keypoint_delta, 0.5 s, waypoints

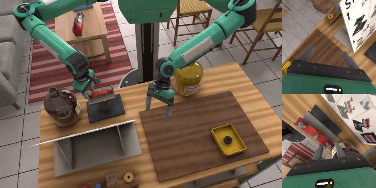R -287 805 602, 0 100 0, -38 0 -93, 42. L 42 775 463, -17 84 -52, -73 25 64, 100. Base. Camera 975, -3 81 59, 100 4 0

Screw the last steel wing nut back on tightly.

R501499499478501463522501538 L500500500 B500500500
